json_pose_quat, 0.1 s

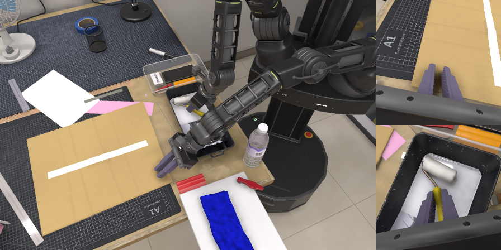R 315 -400 29, -11 -42 -90, -97 25 0, 14. L 612 -402 23, 48 -52 -70, -74 -68 0, 16. Camera 1026 -141 949, -55 -21 -81, -36 93 0
{"right": {"position": [0.315, -0.400, 0.029], "rotation": [0.178, 0.596, -0.771, 0.136], "gripper": 0.014}, "left": {"position": [0.612, -0.402, 0.023], "rotation": [0.155, 0.845, -0.371, 0.352], "gripper": 0.016}}

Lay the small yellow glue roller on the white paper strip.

{"right": {"position": [0.315, -0.400, 0.044], "gripper": 0.000}, "left": {"position": [0.611, -0.400, 0.019], "rotation": [0.154, 0.847, -0.372, 0.349]}}
